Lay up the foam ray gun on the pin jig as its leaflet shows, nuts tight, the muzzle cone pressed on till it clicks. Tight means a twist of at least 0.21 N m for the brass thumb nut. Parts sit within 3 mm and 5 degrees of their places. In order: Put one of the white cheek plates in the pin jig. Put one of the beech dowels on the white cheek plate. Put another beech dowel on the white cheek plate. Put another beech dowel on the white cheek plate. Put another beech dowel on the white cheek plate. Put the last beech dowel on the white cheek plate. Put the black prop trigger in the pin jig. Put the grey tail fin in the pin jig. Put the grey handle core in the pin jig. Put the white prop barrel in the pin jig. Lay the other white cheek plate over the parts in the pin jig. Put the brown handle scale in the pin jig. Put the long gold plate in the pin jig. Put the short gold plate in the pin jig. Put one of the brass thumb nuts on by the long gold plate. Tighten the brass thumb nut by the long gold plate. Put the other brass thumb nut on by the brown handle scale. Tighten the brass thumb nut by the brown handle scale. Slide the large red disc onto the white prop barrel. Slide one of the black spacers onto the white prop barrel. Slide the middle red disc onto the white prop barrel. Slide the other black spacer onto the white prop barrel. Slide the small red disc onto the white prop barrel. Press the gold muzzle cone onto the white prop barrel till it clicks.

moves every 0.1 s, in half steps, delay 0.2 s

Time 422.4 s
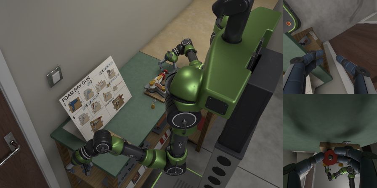C547 R549811586465564431592510462022t500480630i512517629m488522630e596767533 L438787396474597503411477461030t500524646i512476646m488477646e546775401

R494498487
R494498489
R495498491
hold
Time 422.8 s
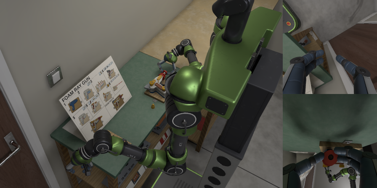C547 R547811584465564432592510462022t500480630i512517629m488522630e595768530 L438787396474597503411477461030t500524646i512476646m488477646e546775401

hold
Rt500505497i500499500m500497500
Rt500504498
Rt500503498m500497500
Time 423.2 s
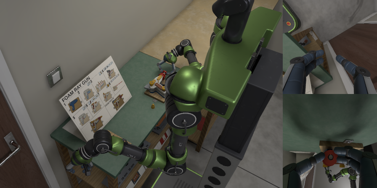C547 R547811584465564432592510462020t500481629i512517629m488520629e595768530 L438787396474597503411477461030t500524646i512476646m488477646e546775401

Rt500502499i500501501
R499500494
R495498485t500501500m500497499
R492498478m500498500
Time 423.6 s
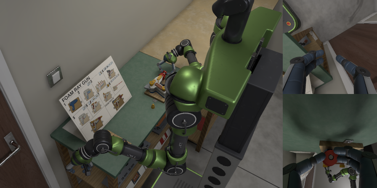C547 R547811584465564432592510462019t500482628i512517629m488520630e595768530 L438787396474597503411477461030t500524646i512476646m488477646e546775401

R490498478t500500501m500499500
R493498484i500501501
hold
hold
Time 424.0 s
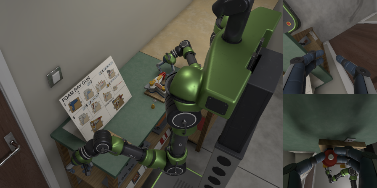C547 R545811581465565432592510462020t500481629i512517630m488520631e595769527 L438787396474597503411477461030t500524646i512476646m488477646e546775401

Rt500501499
hold
hold
Rt500501500m500499500
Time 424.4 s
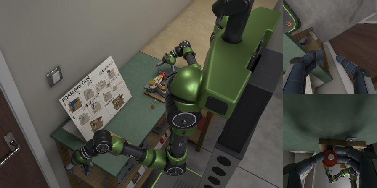C547 R545811580465564432592510462022t500480630i512518631m488521631e595770527 L438787396474597503411477461030t500524646i512476646m488477646e546775401

Rt500501500
Rt500499500i500502500m500501500
Rt500497500i500503500m500503500
Rt500496500i500505500m500504500
Rt500493500i500507500m500506500
Rm500503499
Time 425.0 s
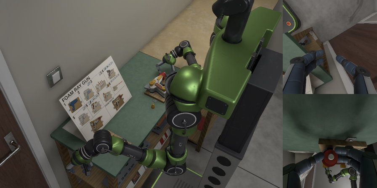C547 R545811580465564432592510462027t500478630i512520631m488523631e595770527 L438787396474597503411477461030t500524646i512476646m488477646e546775401

hold
hold
hold
R504498503
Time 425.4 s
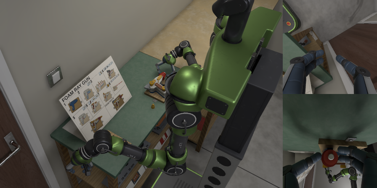C547 R545811580465564432592510462038t500472630i512526631m488527631e595770527 L438787396474597503411477461030t500524646i512476646m488477646e546775401

R508498510
R515498521
R519500530
R518498527
R513498519
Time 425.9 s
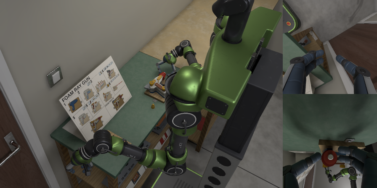C547 R547811583465564432592510462038t500472630i512526631m488527631e595768530 L438787396474597503411478461030t500524646i512476646m488477646e546775401

hold
hold
hold
Ri500501500
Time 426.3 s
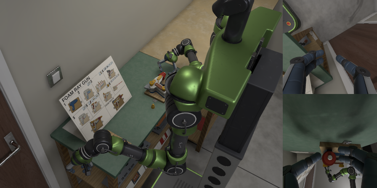C547 R548811586465564432592510462038t500472630i512526631m488527631e595768532 L438787396474597503411477461030t500524646i512476646m488477646e546775401

Rt500494506i500506506m500505506
Rt500480514i500520514m500520514
Rt500464516i500536516m500536516
Rt500464509i500539509m500539509
Rt500477502
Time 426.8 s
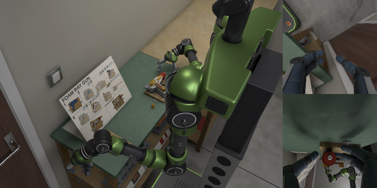C547 R548811586465564432592510462079t500451644i512547645m488548645e595768532 L438787396474597503411477461030t500524646i512476646m488477646e546775401

Rt500487499
Rt500494499i500503499
Rm500501500
R501496496502500500500t500504500i500496500m500496500
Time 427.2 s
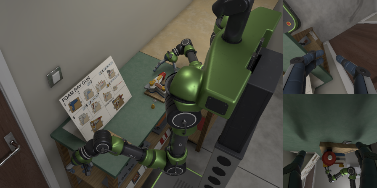C547 R548811586465564432592510462126t500425646i512573647m488574647e595768532 L438787396474597503411477461030t500524646i512476646m488477646e546775401

R496476487511498498500t500512500i500488500m500488500
R490456474521492496500i500488500
R475440447536486490500t500510499i500489499m500490499
R457438419549480486500t500510499i500489499m500490499
R436442400560476484500t500511500i500489500m500489500
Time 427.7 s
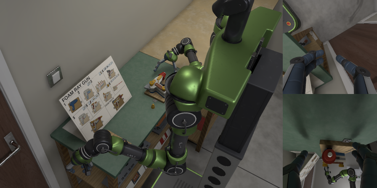C547 R547807584468570436593511465108t500436646i512561647m488562647e595770526 L439787396474597503411477461030t500524646i512476646m488477646e546775401

R424448391564472483500t500512500i500487500m500488500
R418456388568470481500t500512500i500487500m500488500
R418464388570470482500t500512500i500488500m500488500
R426476388570472482500t500512500i500488500m500488500
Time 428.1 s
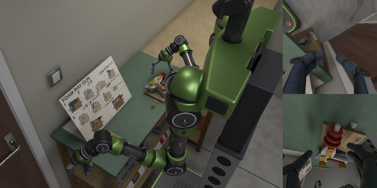C547 R537798568484591462598510483081t500450646i512547646m488549647e594774508 L438787396474597503411477461030t500524646i512476646m488477646e546775401

R438488388568472483500t500512500i500488500m500488500
R456502389566474485500t500512500i500488500m500488500
R473514388561474486500t500512500i500489500m500488500
R491526389557476488500t500502500i500498500m500498500
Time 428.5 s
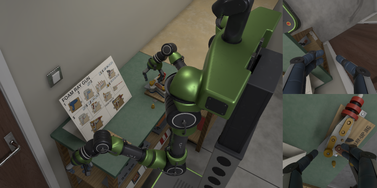C547 R525795550499600501600501503052t500464646i512533647m488534647e601775494 L438787396474597503411478461030t500524646i512476646m488477646e546775401

R507534392551478489500t500506498i500496499m500496499
R518540400546480490500t500502500i500500501m500499500
R524542409540482491500t500504500i500497500m500497500
R525542425536484492500t500506499i500495499m500495499
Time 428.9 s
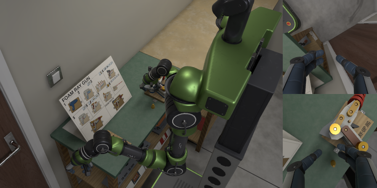C547 R523800531505594534598489515036t500473645i512526646m488527646e617774490 L438787395474597503411478461030t500524646i512476646m488477646e546775401

R522540443530486493500t500500501i500499500m500500501
R514526466519492495500t500503500i500497500m500498500
R507514485509496497500t500499501i500500501
Rm500498500
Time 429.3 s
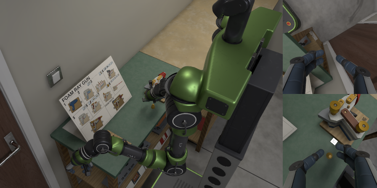C547 R527806520505584554596481521031t500476645i512523646m488525647e626772496 L438787396474597503411478461030t500524646i512476646m488477646e546775401

Rt500499500
R502500498500500500500
hold
hold
hold
